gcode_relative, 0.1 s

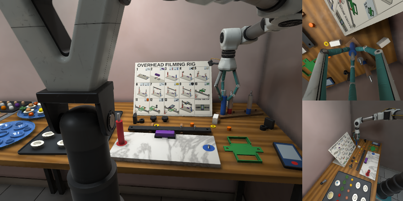R 588 -442 902, 1 0 -100, 53 -85 1, 21, tips 0 -17 199, 14 9 200, -15 9 199. Base. Camera -368 -224 1253, 92 15 -35, 14 -99 -5

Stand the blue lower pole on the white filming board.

G91 G1 X-1.3 Y1.4 Z7.9 A0.0 B0.0 C1.0 S5.9
